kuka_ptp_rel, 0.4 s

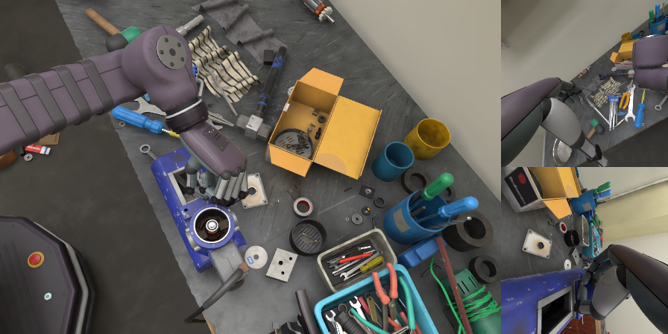R joints -30 58 -21 61 -52 86 65, 695 -207 103, -40 -42 -81, 68 -73 5, 0, tips 16 29 120, 17 49 121, 7 35 76, -9 32 67, -22 32 60. L joints -21 11 6 82 -36 63 29, 611 174 333, 0 0 -100, -100 0 0, 114, tips 15 24 137, 21 -109 141, 4 -109 140, -13 -110 136, -28 -111 118. Torso joints 278. Camera 622 -391 690, 26 33 -91, 87 -49 7

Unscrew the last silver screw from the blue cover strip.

R: PTP_REL {A1 -3.29, A2 -10.69, A3 -0.08, A4 19.72, A5 -9.45, A6 -17.11, A7 -2.45}
R: SET_thumb({thumb_x 0.5, thumb_y 1.9, thumb_z -0.7})
R: SET_index({index_x 0.2, index_y -1.9, index_z -0.7})
R: SET_middle({middle_x 0.2, middle_y 0.1, middle_z -6.2})
R: SET_ring({ring_x 0.0, ring_y 1.4, ring_z -5.0})
R: SET_little({little_x 0.0, little_y 1.9, little_z -4.7})
L: PTP_REL {A1 -0.03, A2 0.07, A3 0.03, A4 -0.26, A5 0.02, A6 0.19, A7 -0.07}
SET_torso({t1 -1.1})
